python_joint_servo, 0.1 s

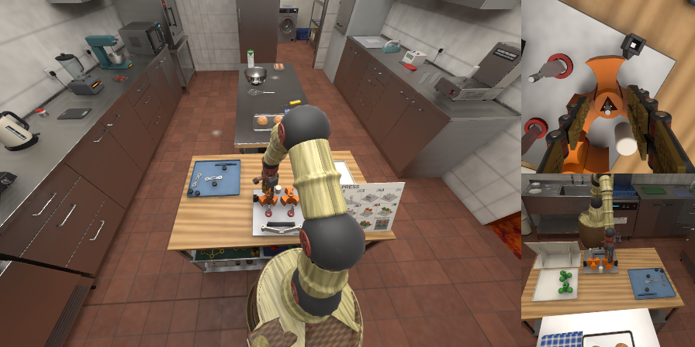R joints 13 15 38 98 1 28 72, 523 -111 930, 0 0 -100, 100 7 1, 49. Torso joints 306. Base. Camera 47 158 1792, 57 -26 -78, -42 -91 0
arm.servo_j([0.227, 0.266, 0.668, 1.704, 0.012, 0.494, 1.264])
arm.gripper.move(0.049)
torso.move(0.306)
base.move(0.000, 0.000, 0.000)

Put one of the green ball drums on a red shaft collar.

arm.servo_j([0.234, 0.224, 0.646, 1.722, 0.011, 0.540, 1.258])
